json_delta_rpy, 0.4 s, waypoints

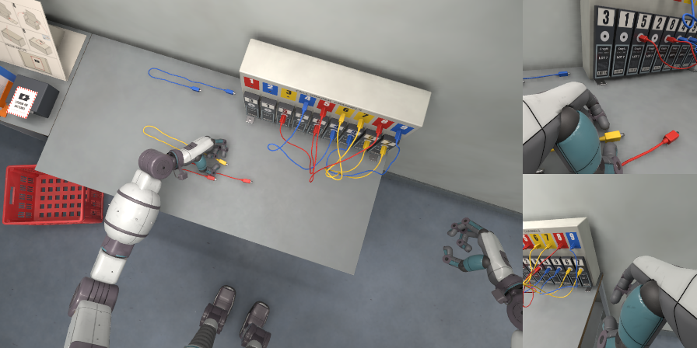R 651 -403 262, -9 59 -80, 100 5 -7, 13, tips 24 35 133, 26 82 135, 9 55 93. L 621 300 0, -1 -60 -80, -100 1 0, 14, tips 25 -34 133, 26 -82 135, 9 -54 93. Base. Camera 463 57 1286, 14 7 -99, 43 -90 -1

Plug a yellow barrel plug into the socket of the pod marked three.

{"right": {"position": {"x": 0.4, "y": 0.1, "z": 0.5}, "thumb": {"thumb_x": 0.1, "thumb_y": 0.1, "thumb_z": 0.0}, "index": {"index_x": -0.4, "index_y": 0.7, "index_z": -0.2}, "middle": {"middle_x": -0.8, "middle_y": -0.3, "middle_z": -0.1}}, "left": {"position": {"x": 0.1, "y": -0.7, "z": -2.0}, "grip": 0.03, "thumb": {"thumb_x": -0.2, "thumb_y": -6.5, "thumb_z": -1.7}, "index": {"index_x": 0.9, "index_y": 7.3, "index_z": -2.5}, "middle": {"middle_x": 0.0, "middle_y": 0.4, "middle_z": -6.6}}, "base": {"forward": 0.1, "left": 0.0, "turn_left": 0.0}}
